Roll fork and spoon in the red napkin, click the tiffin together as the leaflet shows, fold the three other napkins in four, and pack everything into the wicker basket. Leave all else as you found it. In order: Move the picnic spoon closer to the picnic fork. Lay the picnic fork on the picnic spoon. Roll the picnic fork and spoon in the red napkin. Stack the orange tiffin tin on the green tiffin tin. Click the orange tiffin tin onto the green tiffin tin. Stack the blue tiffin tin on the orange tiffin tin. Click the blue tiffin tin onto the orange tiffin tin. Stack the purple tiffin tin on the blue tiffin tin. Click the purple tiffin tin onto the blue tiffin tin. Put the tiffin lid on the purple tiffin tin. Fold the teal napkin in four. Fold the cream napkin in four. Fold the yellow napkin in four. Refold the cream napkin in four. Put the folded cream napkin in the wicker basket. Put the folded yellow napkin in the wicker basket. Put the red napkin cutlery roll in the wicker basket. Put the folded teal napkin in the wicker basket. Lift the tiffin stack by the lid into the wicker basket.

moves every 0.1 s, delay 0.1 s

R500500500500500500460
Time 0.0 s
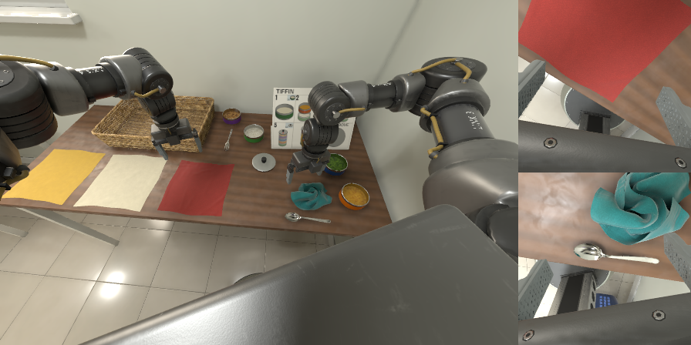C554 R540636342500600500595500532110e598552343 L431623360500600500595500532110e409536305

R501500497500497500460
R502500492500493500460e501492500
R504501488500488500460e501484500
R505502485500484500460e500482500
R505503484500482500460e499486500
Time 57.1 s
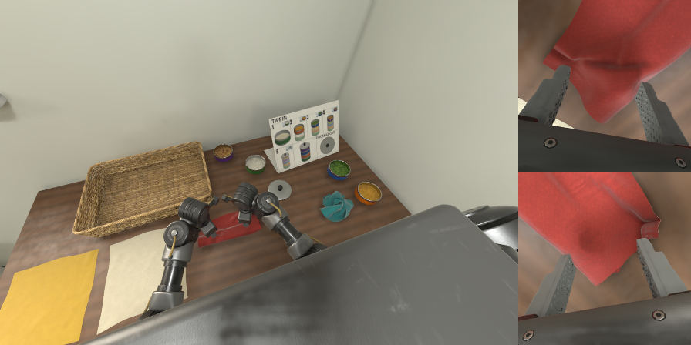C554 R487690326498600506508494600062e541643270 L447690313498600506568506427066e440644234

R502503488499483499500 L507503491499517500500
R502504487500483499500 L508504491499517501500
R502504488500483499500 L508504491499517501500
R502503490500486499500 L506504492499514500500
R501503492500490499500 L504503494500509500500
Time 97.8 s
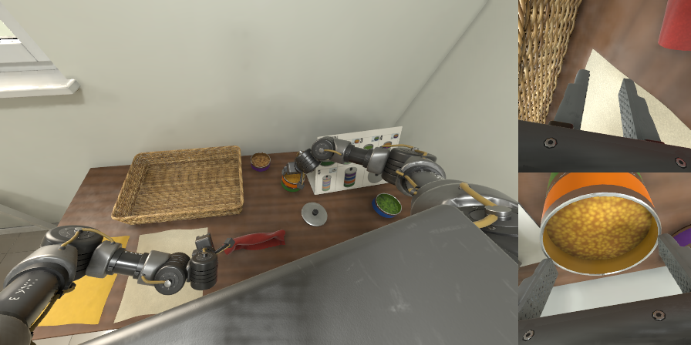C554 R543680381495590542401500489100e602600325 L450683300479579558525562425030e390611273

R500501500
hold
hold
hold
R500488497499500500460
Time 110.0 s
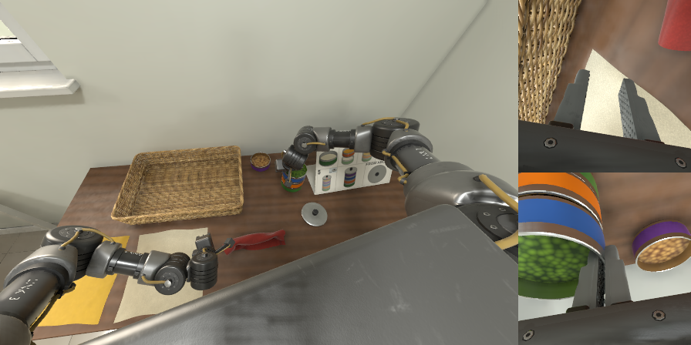C554 R529673378495591541401500489003e590585339 L450683300479579558525562425030e390611273

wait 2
R500495499500500500540
R501491499500500500540
R504488501500500499540
R507488502500500499540
R512492502500500500540
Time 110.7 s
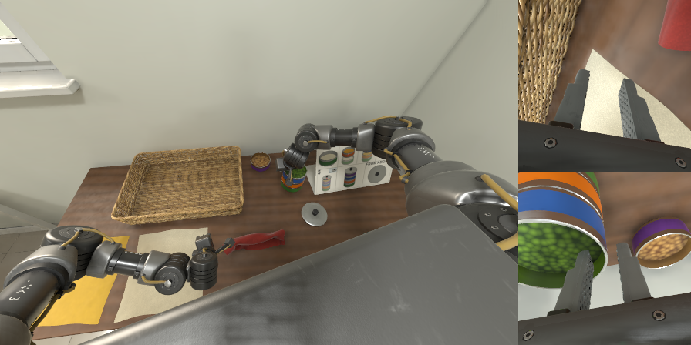C554 R530670379495591541401500489032e591584340 L450683300479579558525562425030e390611274

R515497503500500500540
R518499504500500500540
R518499504501500500532
R517499504
R515500504
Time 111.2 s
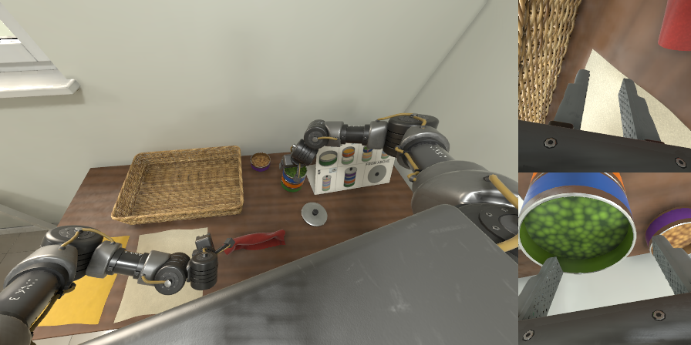C554 R538667380495591542401500489096e598581337 L450683300479579558525562425030e390611274

R510502503
R506504501
R502503500
hold
hold
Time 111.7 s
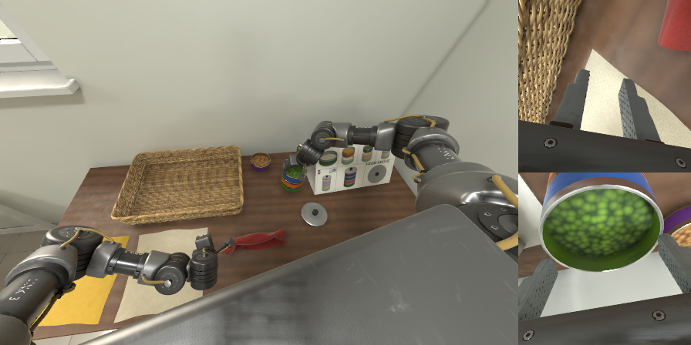C554 R543669381496591542401500489100e602581336 L450683300479579558525562425030e390611274

hold
R500500500
R500502500
R500504500
R500506500
R500507500
R500510499
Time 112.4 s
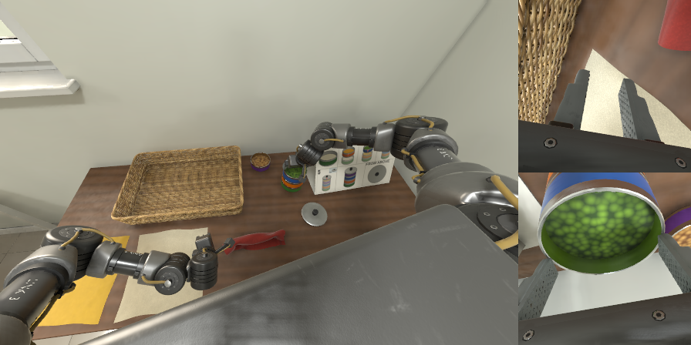C554 R543670382496590543401500489100e602582336 L450683300479579558526562426030e390611274

R500512499
R500515499
R500518499
R500519499
R500519499
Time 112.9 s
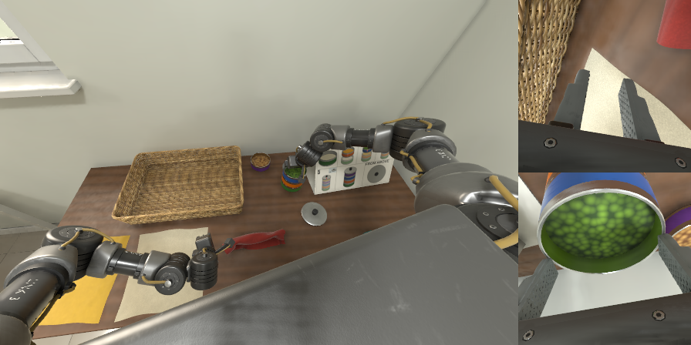C554 R543670383497590544401501490100e601583337 L450683301479579558526562426030e391611275

R500520499497499501500
R500521499
hold
hold
R500522499
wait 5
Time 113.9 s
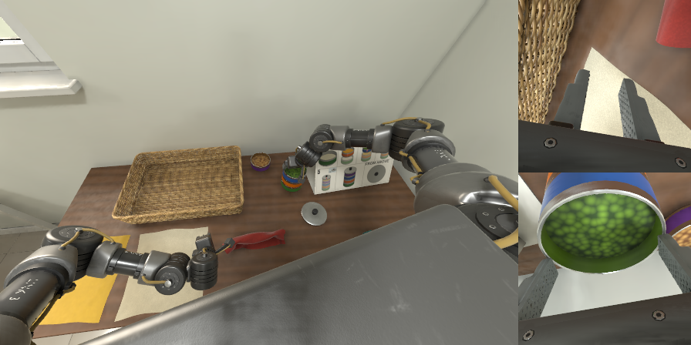C554 R543670384497589545401502490099e601583338 L450683301479578558526562426030e391611276

hold
hold
R500500500
R500481499
R500478503
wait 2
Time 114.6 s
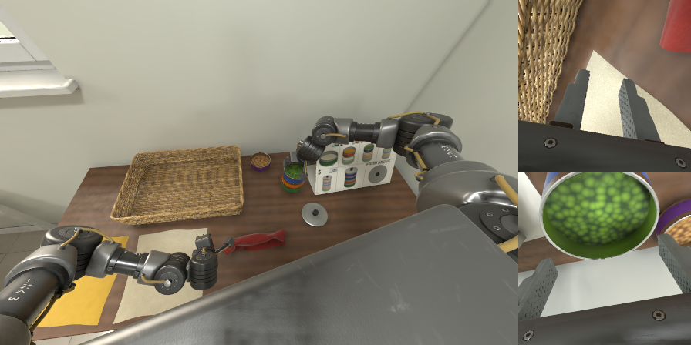C554 R543664381496591542401500489100e602579335 L450683300479579558525561425030e390611273

hold
R492497507500500500460
R483494515500500500460
R474492522500500500460
R469493527500500500460
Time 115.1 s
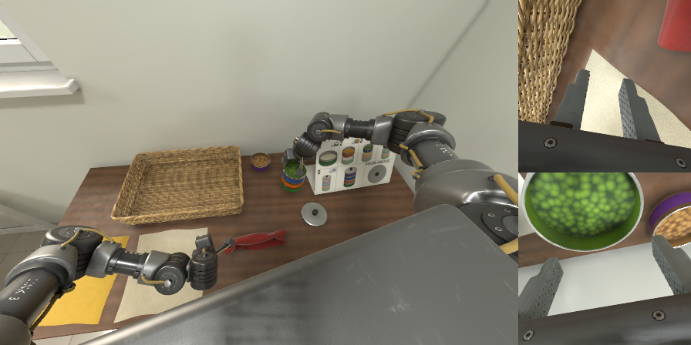C554 R538662385495591542401500489081e599579338 L450683300479579558525562425030e390611273

R469497529500500500460
R471502531500500500464
R473509532
R475515532
R478522530
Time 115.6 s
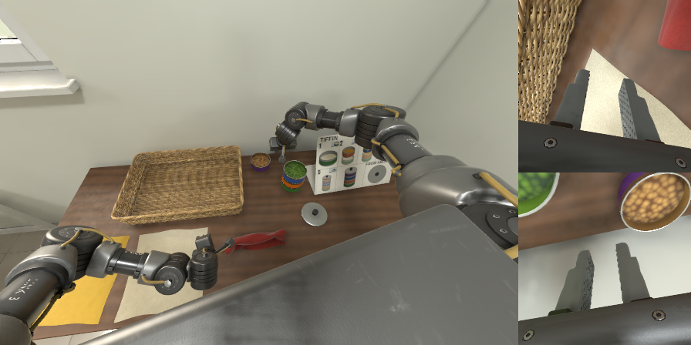C554 R523664402495591541401500489024e579580345 L450683300479579558525562425030e390611274

R481527526
R487534519
R493539513
R499534507
R501525504
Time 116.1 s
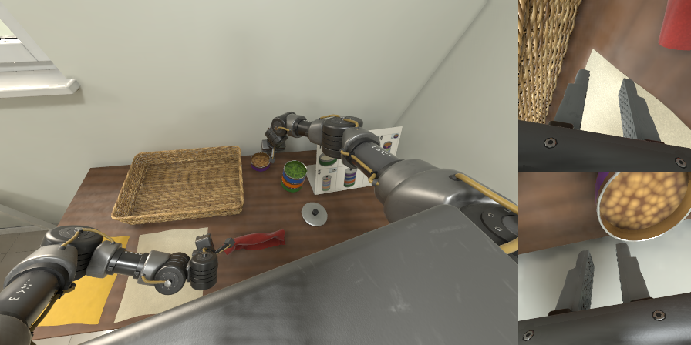C554 R515680413495591541401500489024e558588344 L450683300479579558526562425030e391611274

R501513502
hold
hold
hold
R501506500
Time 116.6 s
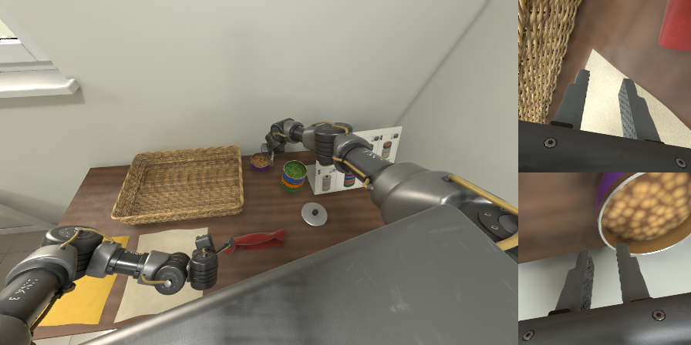C554 R515685414495591542401500489024e552592342 L450683300479579558526562425030e390611274

R500512499
R499517499
R498520500
R499518500
R499512499
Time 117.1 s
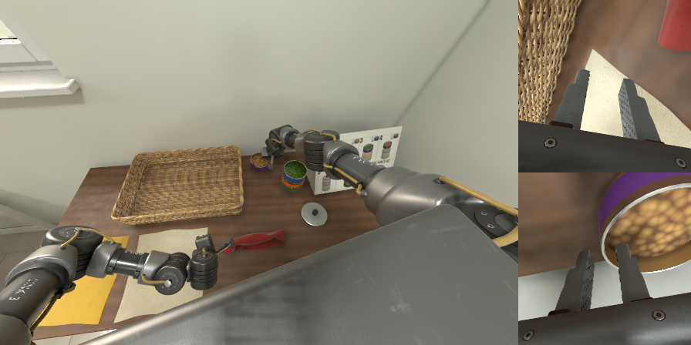C554 R515693414495591542401500489024e544596339 L450683300479579558525562425030e390611274

R500506499
hold
hold
hold
R500500500500500500476
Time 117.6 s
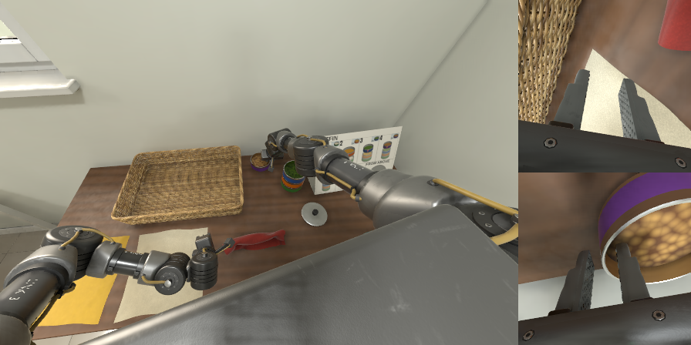C554 R515695414495591542401500489024e537598336 L450683300479579558525562425030e390611274

hold
hold
hold
hold
hold
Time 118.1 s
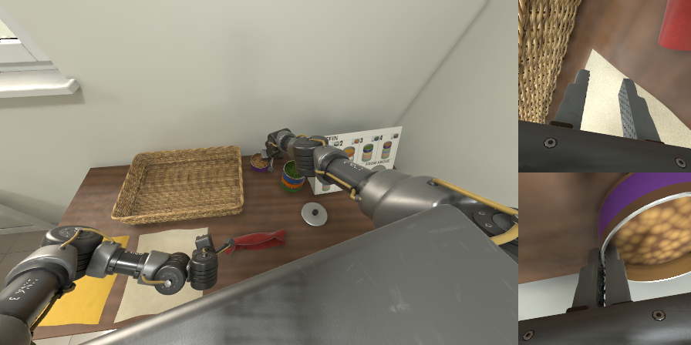C554 R515695414495591542401500489004e537598336 L450683300479579558525562425030e390611274

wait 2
R500491501
R499480501
R501469501
R501463499
R502460498
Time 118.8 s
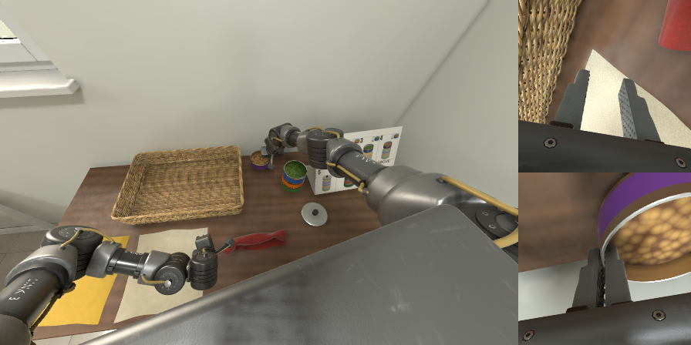C554 R515688414496591542401501489004e549593341 L450683300479579558525562425030e390611273

R504461496
R507463494
R510464492
R514466489
R518469486
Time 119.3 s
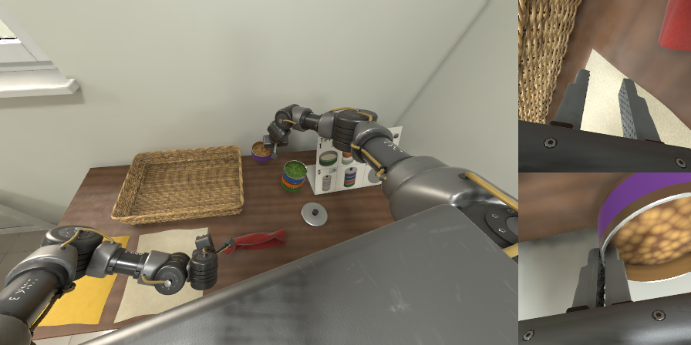C554 R518668411496591542401501488004e566582346 L450683300479579558526562425030e391611273

R522475483e534485499
R525481480e534487497
R528485479
R529489478
R530492477
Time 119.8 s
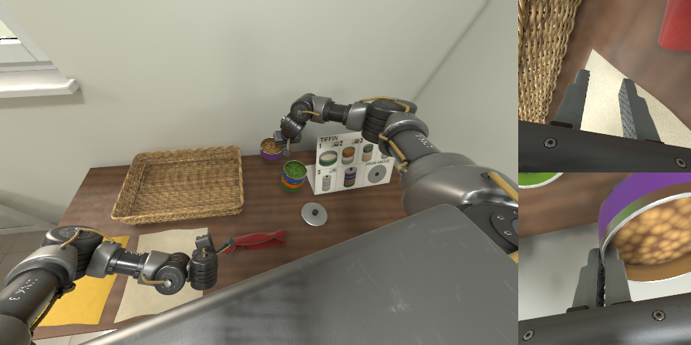C554 R530655402496590542401501488004e585575345 L450683300479579558526562425030e391611274

R530496477
R530498477
R529500476
R529502476
R528504477
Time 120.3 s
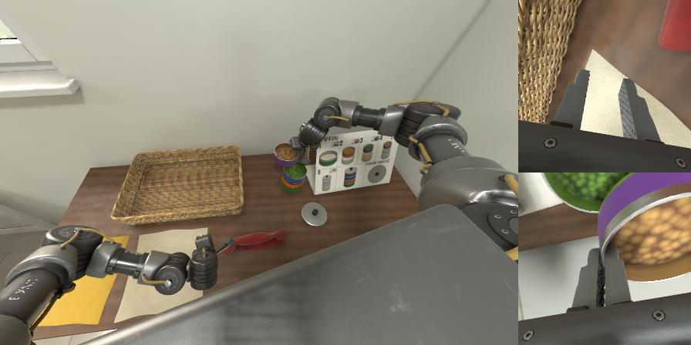C554 R546653389496591542401500489004e604573337 L450683300479579558525562425030e390611273

R523505481
R516505486
R508502493
hold
hold
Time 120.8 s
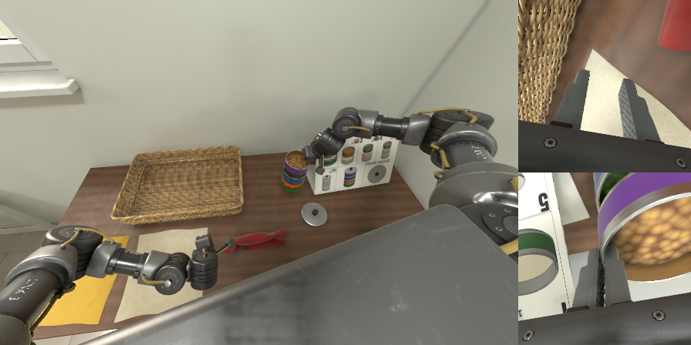C554 R556656381495591542401500489004e614573330 L450683300479579558525562425030e390611274

hold
hold
hold
hold
hold
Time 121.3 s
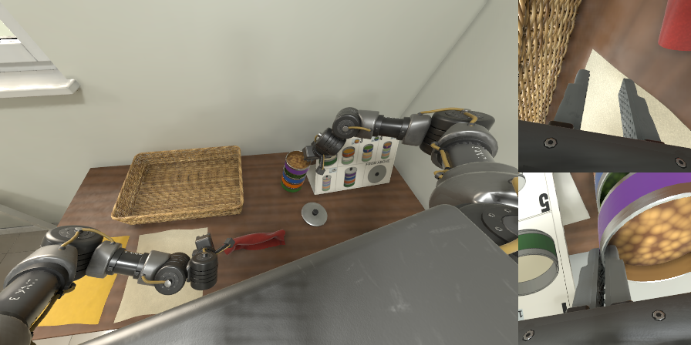C554 R557656381496591542401500489004e614573330 L450683300479579558525562425030e390611274

R499508500
R498516501
R499512500
R500503500500500501500
hold
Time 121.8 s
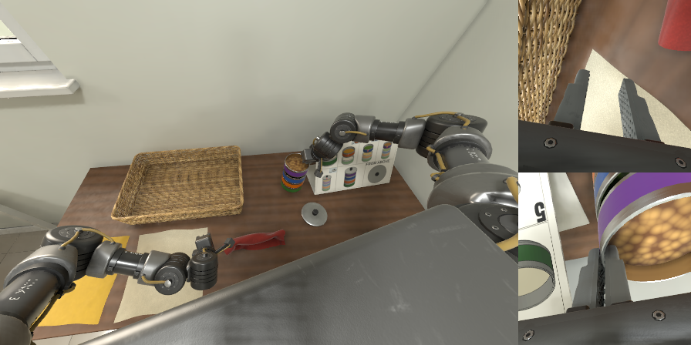C554 R556660381496591542401500489004e614576330 L450683300479579558525562425030e390611273

R500499499
hold
hold
R500501500
R500503500
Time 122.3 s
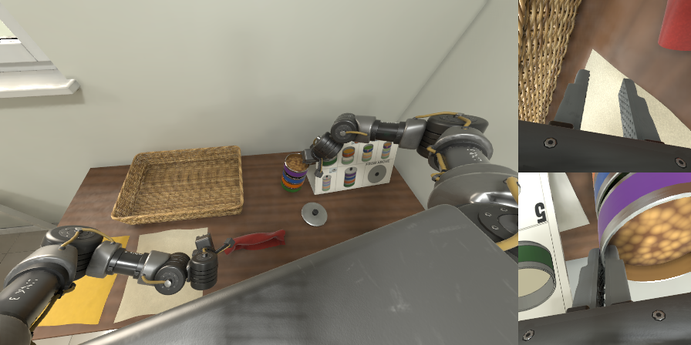C554 R556660381495591542401500489004e614576330 L450683300479579558525562425030e390611274

R499503499
R499502499
R500502500
R500502500
R500502499
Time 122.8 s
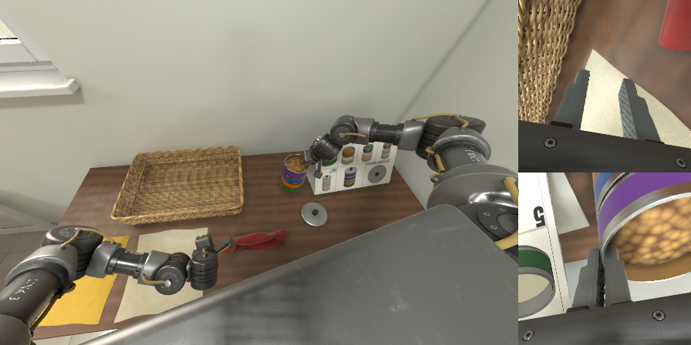C554 R556662381495591542401500489004e614577330 L450683300479579558525562425030e390611274

R500502499
R500502500
R499502500
R500503499
hold
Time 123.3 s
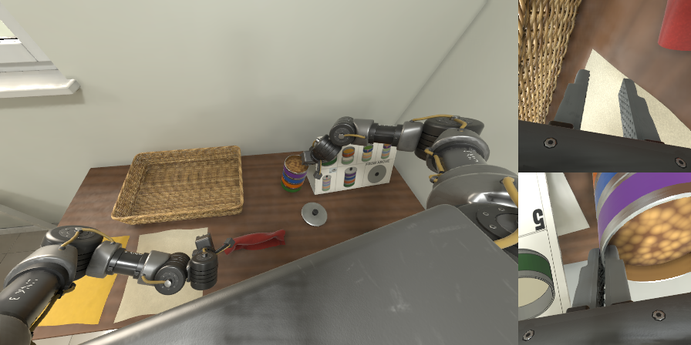C554 R556663382495591542401500489004e614577330 L450683300479579558526562425030e390611274

R500500500
hold
hold
hold
hold
hold
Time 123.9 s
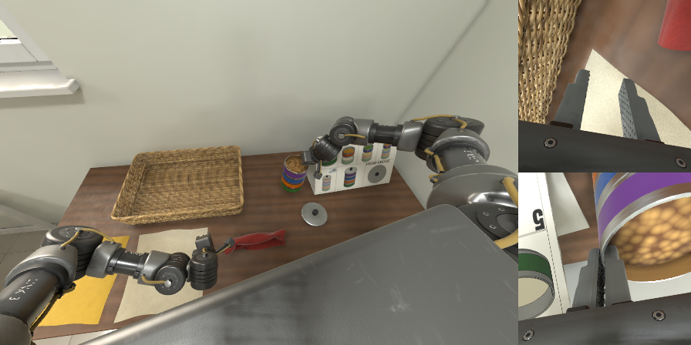C554 R556663381495591542401500489004e614577330 L450683300479579558525562425030e390611274

R500495500500500500522
R499490499
R495486499
R491487499
R485491499
R482496499
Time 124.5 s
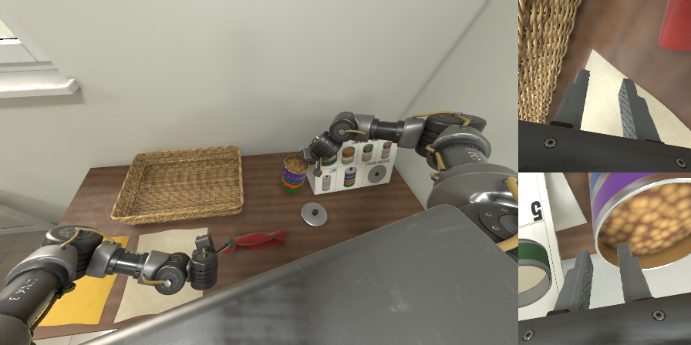C554 R554659381495591542401500489026e613575331 L450683300479579558525562425030e390611274

R484498500
R489499500
R494500499
hold
R500500500
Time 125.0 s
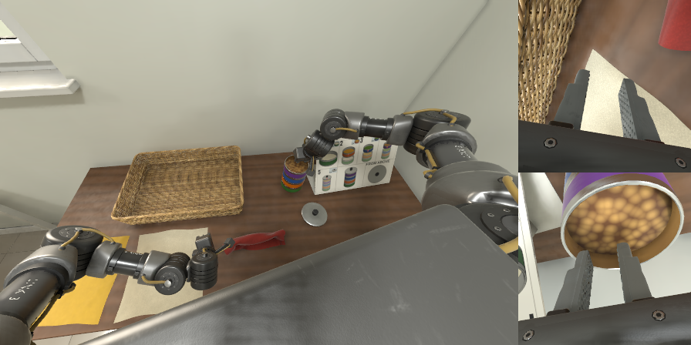C554 R548657381495591542401500489026e608576334 L450683300479579558526562425030e391611273

hold
hold
hold
R498499500500501500540
R495498500500501500540
R494498500500500500540
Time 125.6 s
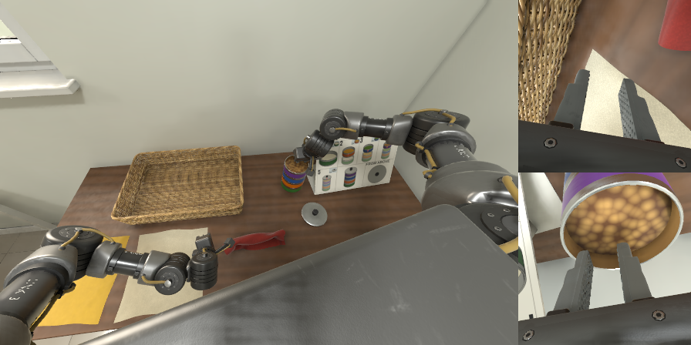C554 R547657381495591542401500489028e607576334 L450683300479579558525562425030e390611274

R494499500500500500540
R495499501500500500540
R495499501500500500529
R495500500
R495501500
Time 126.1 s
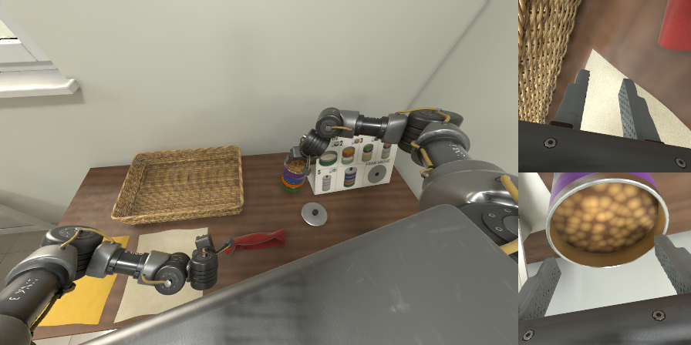C554 R544657381495591542401500489100e605577336 L450683300479579558525562425030e390611274

R497502500
R499504500
hold
hold
hold
